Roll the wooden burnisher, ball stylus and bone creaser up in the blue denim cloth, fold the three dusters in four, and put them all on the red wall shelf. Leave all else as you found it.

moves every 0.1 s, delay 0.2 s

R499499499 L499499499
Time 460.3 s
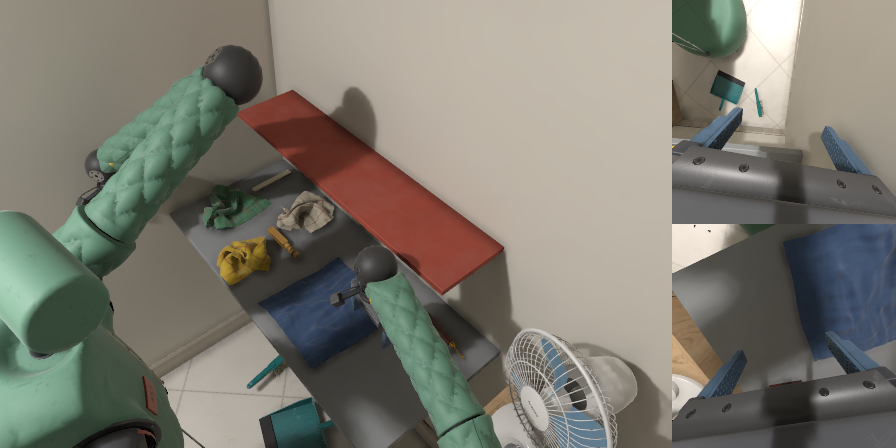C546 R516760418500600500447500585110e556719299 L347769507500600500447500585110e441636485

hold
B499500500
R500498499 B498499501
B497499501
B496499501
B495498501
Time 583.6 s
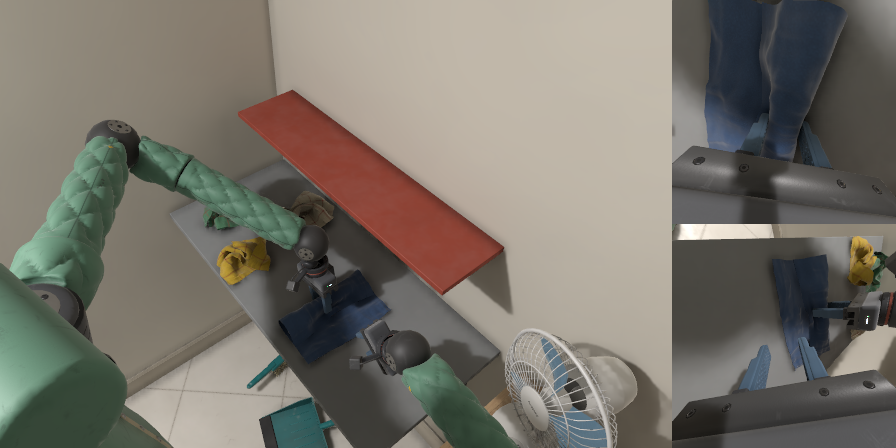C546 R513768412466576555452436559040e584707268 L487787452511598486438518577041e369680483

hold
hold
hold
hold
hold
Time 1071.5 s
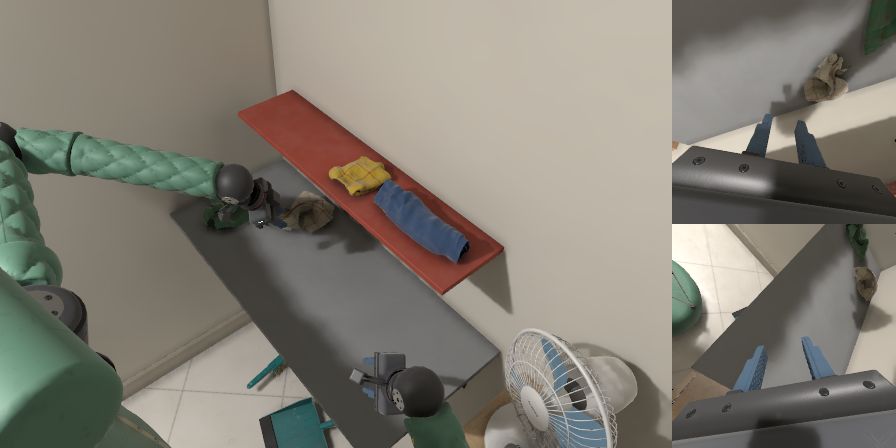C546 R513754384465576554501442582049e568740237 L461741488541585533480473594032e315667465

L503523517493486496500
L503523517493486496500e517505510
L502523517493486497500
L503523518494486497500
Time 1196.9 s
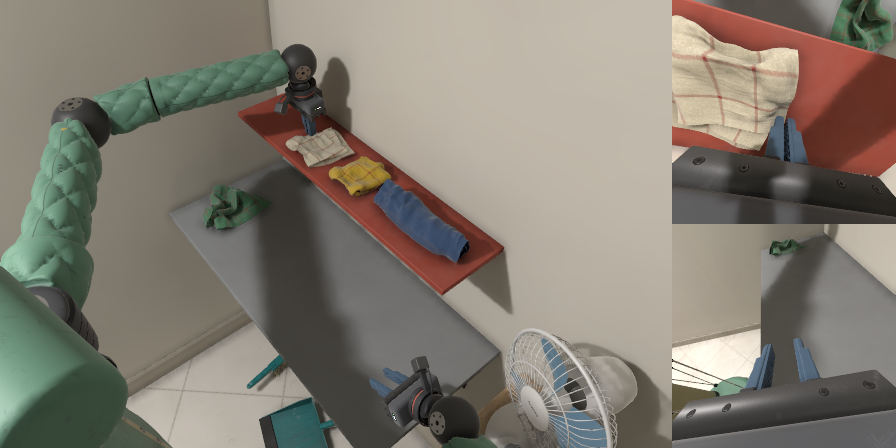C546 R519754383447553566578500563028e582711225 L478710538510599511437498578004e356665482

L500498498500500500500
hold
L501499499
L503499500
L504499501
L505499501
L505498501
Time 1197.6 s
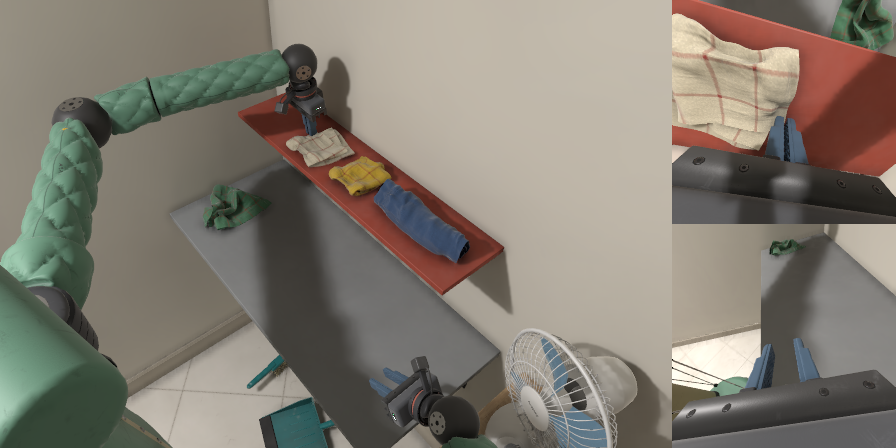C546 R519753383447553566578500563028e582711225 L479710538510599510437498578003e357665482

L506499501500500500500
L506499500
L505498500
L504498501500500500500
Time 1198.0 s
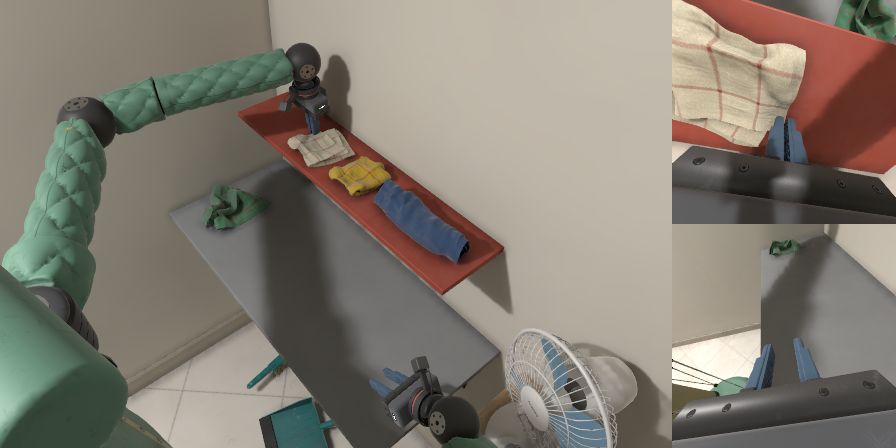C546 R519753383447553566578500563028e582711225 L481710540510599510437498578003e360665482

L504498501
L504498500
hold
L501499499
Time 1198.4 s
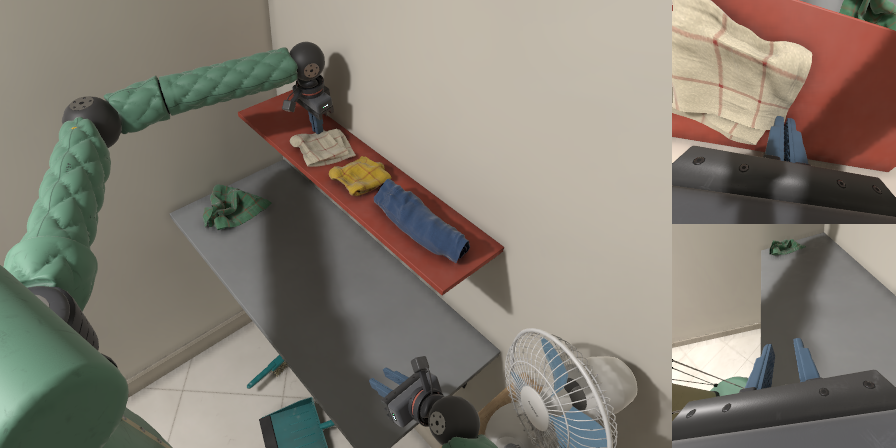C546 R519753383447553566578500563028e582711225 L483710540510599510437498578003e362665483

hold
hold
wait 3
L502499499501500498500
L503499499503500497500
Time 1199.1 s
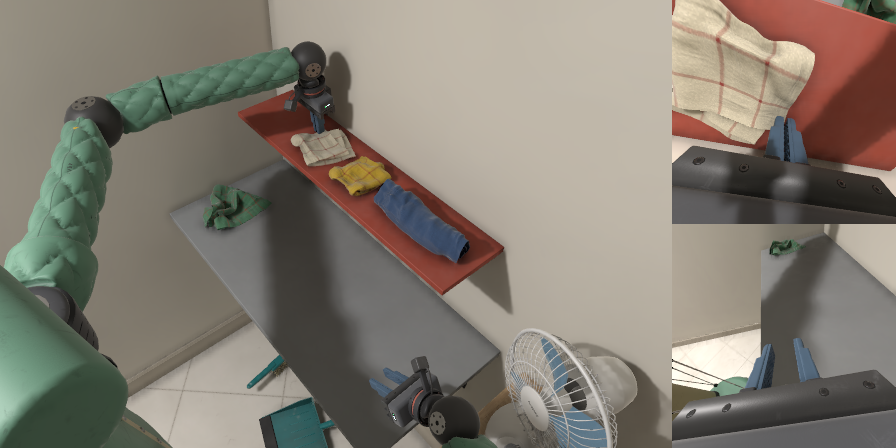C546 R519753383447553566578500563028e582711225 L484710541510599510437498578004e363665483

L504498499504500496500
L504498500504500495500
L505499500504500495500
L505498500504500495500
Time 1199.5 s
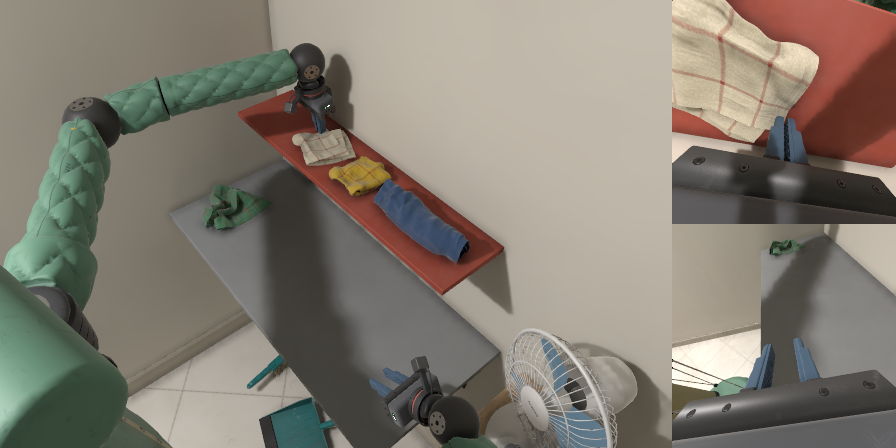C546 R519753383447553566578500563028e582711225 L485710541514598513437498578003e362665483

L506498500504500495500
L507498501504500495500
L508498500504500495500
L507497500504500495500
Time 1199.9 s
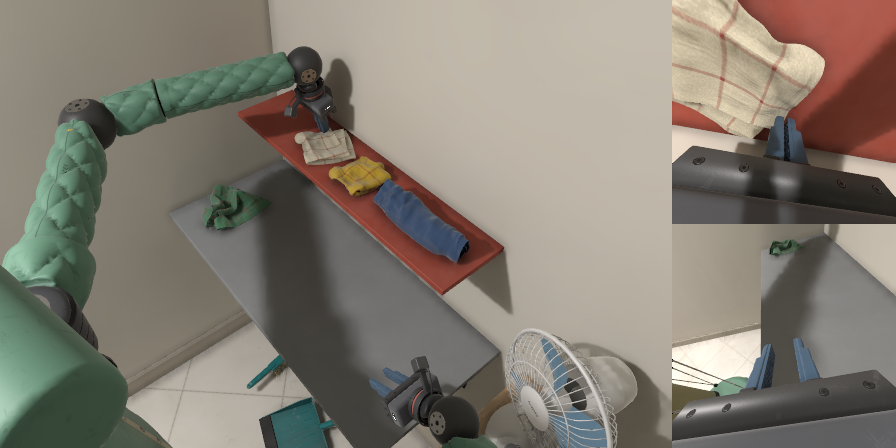C546 R519753383447553566578500563028e582711225 L487710542521596519437498578003e359666482

L505497500
L503498499502501498500
hold
hold
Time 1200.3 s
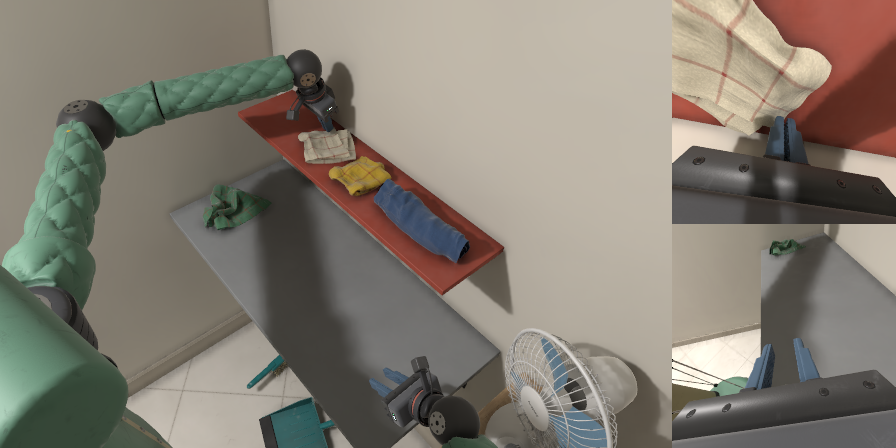C546 R519753383447553566578500563028e582711225 L490709543526594523437498578004e358666482

L500498499
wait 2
L499498498
L498498498
L496499498499500501500
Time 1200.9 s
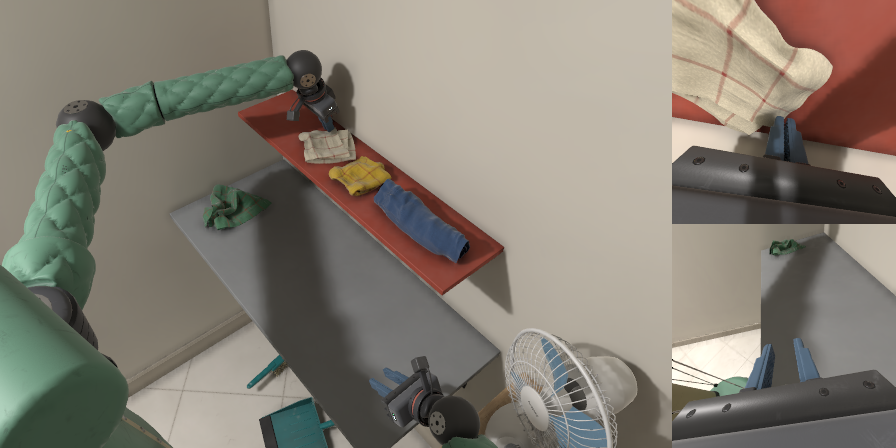C546 R519753383447553566578500563028e582711225 L490709543527593524438498578004e358666482

L493500497498499503500
L491500496497499504500
L490501496497500504500
L489501496497500504500
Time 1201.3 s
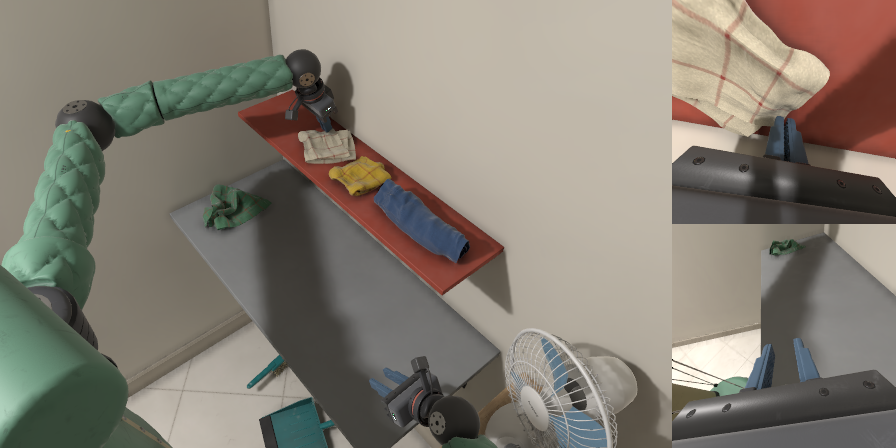C546 R519753383447553566578500563028e582711225 L488710542524595522437498578004e358666482

L488502496497500504500
L488502496497500505500
L487502496496499505500
L488502495496499505500
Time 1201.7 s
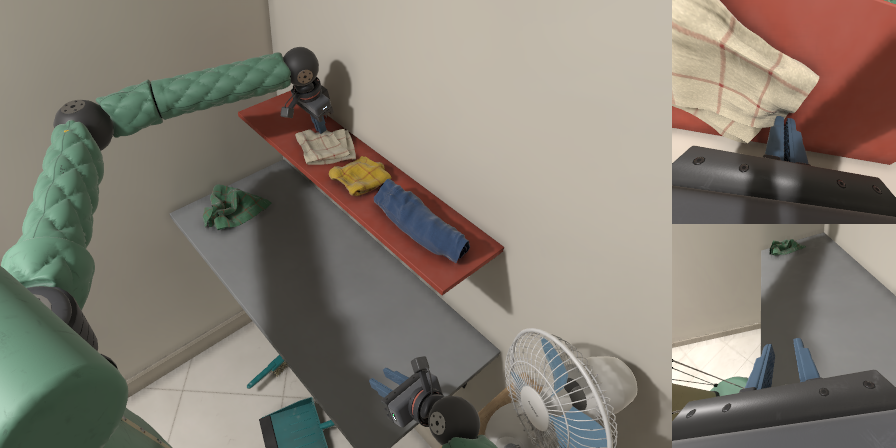C546 R519753383447553566578500563028e582711225 L484710541520596518437499578004e357666482

L487502495497500504500
L488501495498500504500
L488501496498500504500
L491501496498500503500
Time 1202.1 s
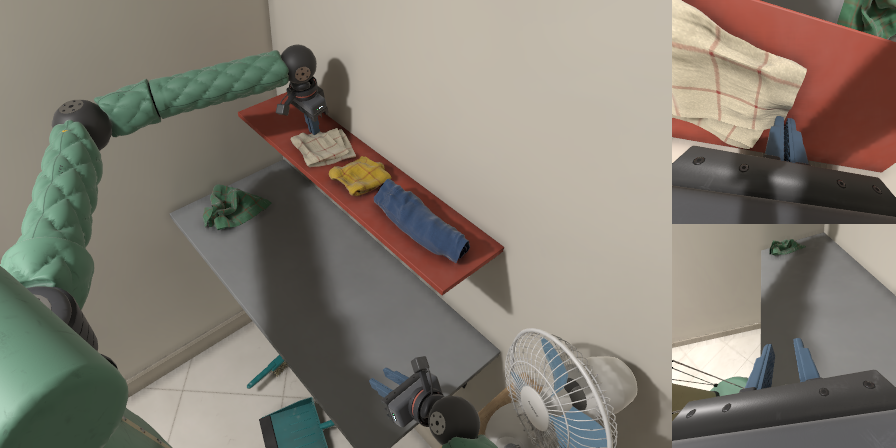C546 R519753383447553566578500563028e582711225 L480710540514598513437499578004e356666482

L494501497498500502500
hold
L499500498
hold
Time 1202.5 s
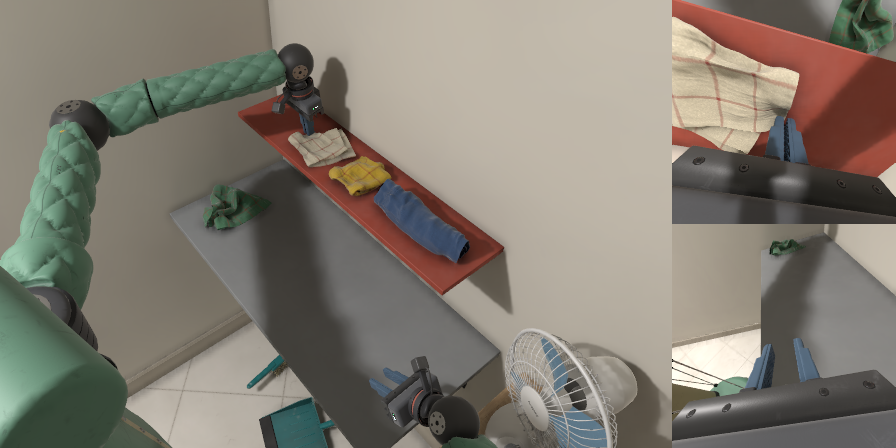C546 R519753383447553566578500563028e582711225 L477710539511599510437499578004e355666481

hold
L499499498
L499498498500500501505
L500495498
L501492498501500501512
L501490498501501501500
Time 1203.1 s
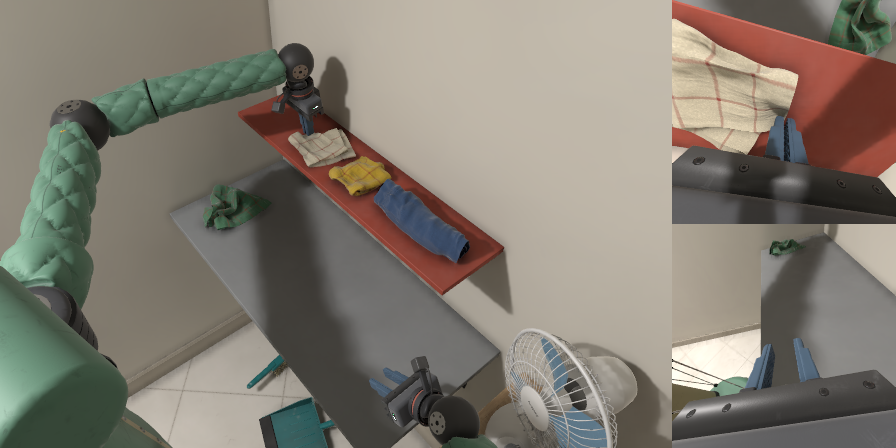C546 R519753383447553566578500563028e582711225 L476710539510599510437499578004e355666481

L501489498500501502511
L502489498499500502500
L502491498499500502500
L501494498499500501500
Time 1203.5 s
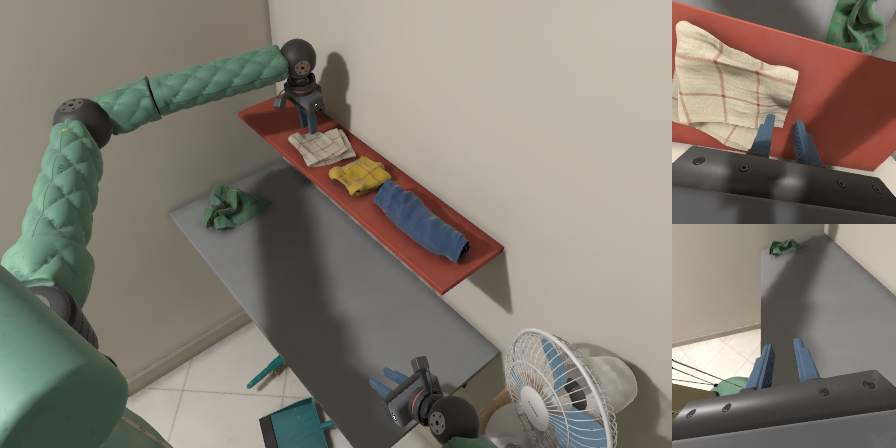C546 R519753383447553566578500563028e582711225 L477707539508599510438497578027e357665482

L501496498
hold
L500497498
hold
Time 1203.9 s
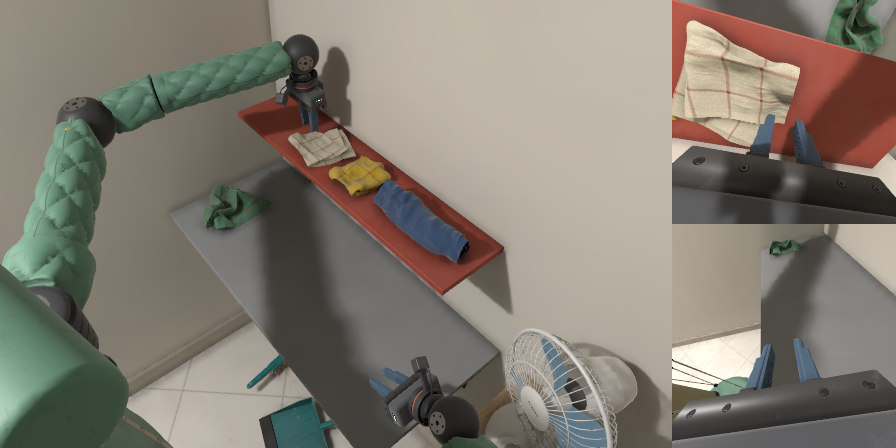C546 R519753383447553566578500563028e582711225 L478705539507599508438498578027e359665482

hold
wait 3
L500499498
hold
L500498498
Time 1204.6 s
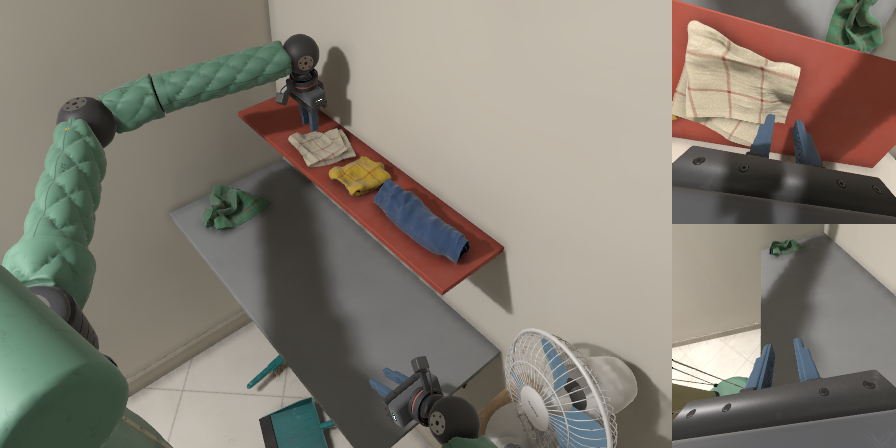C546 R519753383447553566578500563028e582711225 L478705539507599508438498578027e359665482

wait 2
L500498499499500501500
L500499499499500501497
L501501499498500500500
L501503499496500500500
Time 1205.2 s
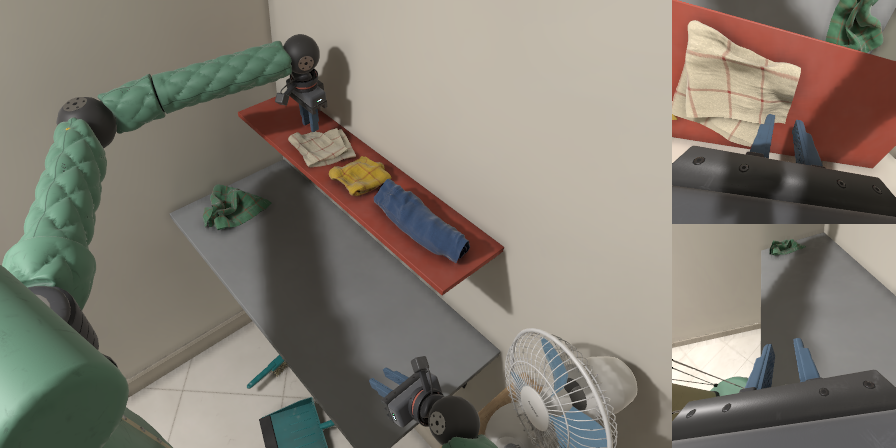C546 R519753383447553566578500563028e582711225 L478705539506599508438498578027e359665482

L502503500495500500500
L502503500496499500500
L500501499497499500500
L500500498
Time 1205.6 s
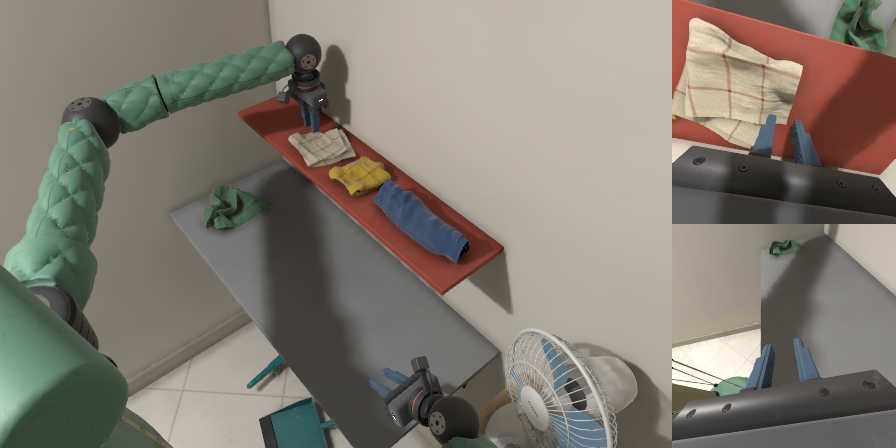C546 R519753383447553566578500563028e582711225 L479707539506600503438502578024e362665483

hold
hold
hold
L499499499
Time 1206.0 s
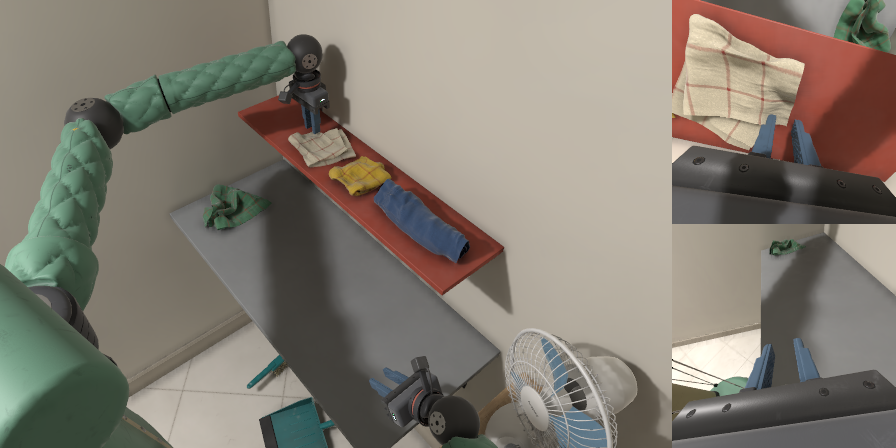C546 R519753383447553566578500563028e582711225 L479708539506600500437504578024e362666483

L499501499
L500502498
L500502498
L500502498
L499503498
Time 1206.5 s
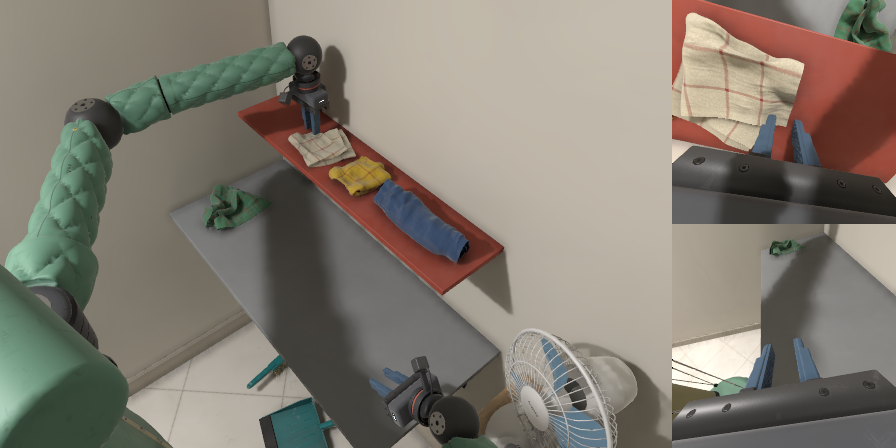C546 R519753383447553566578500563028e582711225 L479709539506600500437504578024e362666483

L499503498
L500498498
L500498499
hold
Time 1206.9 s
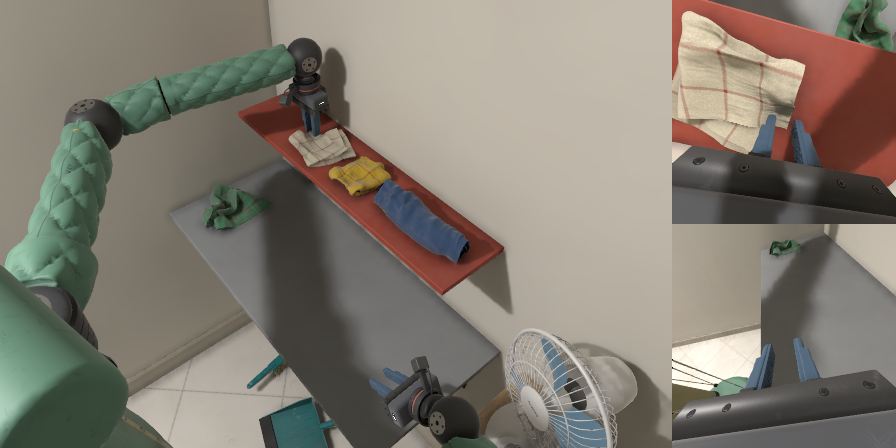C546 R519753383447553566578500563028e582711225 L479710539506600500437504578024e362666483

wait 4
L499499498500500500500
L499500498500500500497
L500500498
L500500498499500499500
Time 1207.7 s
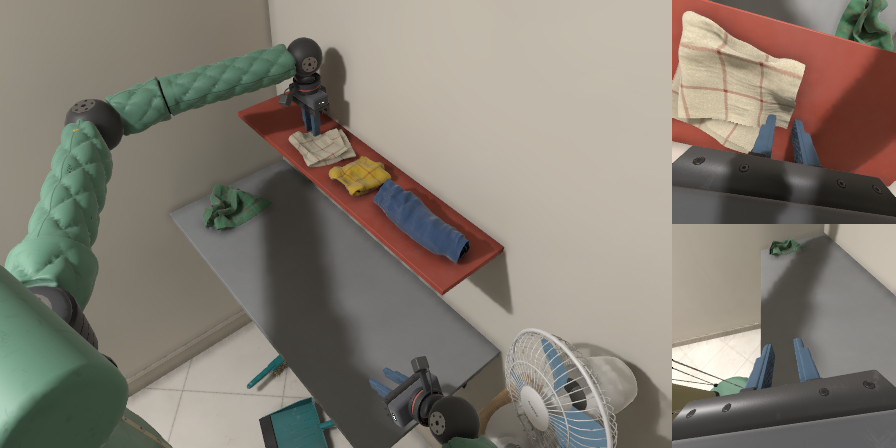C546 R519753383447553566578500563028e582711225 L479710539506600500437504578024e362666483

L501500497499500499495
L500500498499500499494
L501500497
L501500497500500500496
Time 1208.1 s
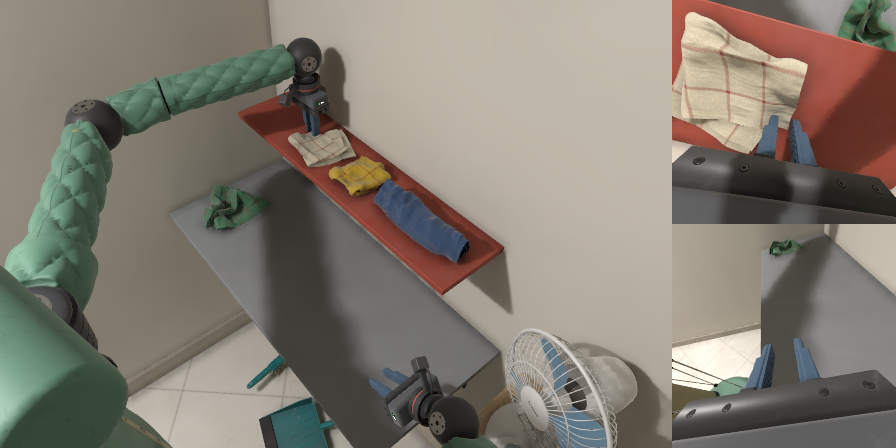C546 R519753383447553566578500563028e582711225 L480710539507600498437506577015e362667483

L501500497500500500500
L500500498499500499497
L501500497
hold
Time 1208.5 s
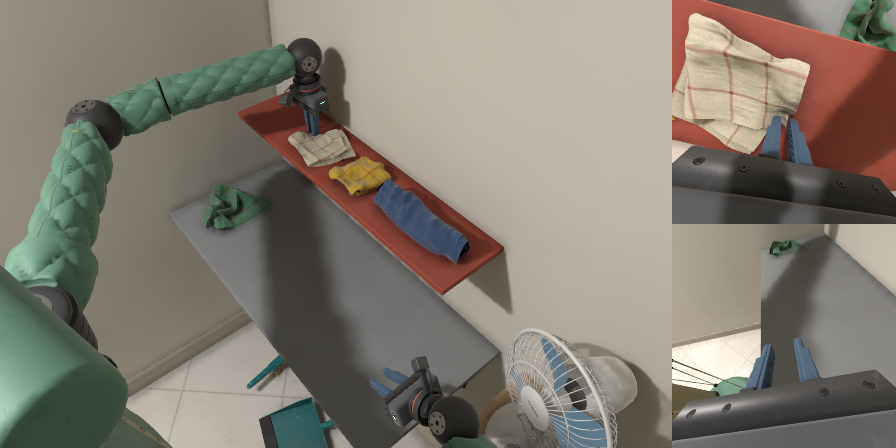C546 R519753383447553566578500563028e582711225 L480710538508600497437507577005e362667483

L501501497500500499500
L501500497499500499497
L501500497
L501500497499500499500
